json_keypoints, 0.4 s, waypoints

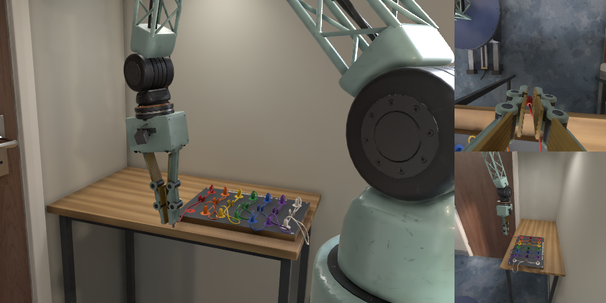R 536 -349 867, -16 1 -99, 98 -12 -16, 9. Base. Camera 85 531 1284, 32 -91 -25, -94 -34 3
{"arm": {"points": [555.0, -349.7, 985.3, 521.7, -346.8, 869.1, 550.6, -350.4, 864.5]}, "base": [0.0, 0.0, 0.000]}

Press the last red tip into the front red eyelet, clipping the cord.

{"arm": {"points": [496.9, -391.7, 1039.6, 473.0, -382.6, 921.9, 489.7, -393.9, 919.4]}}
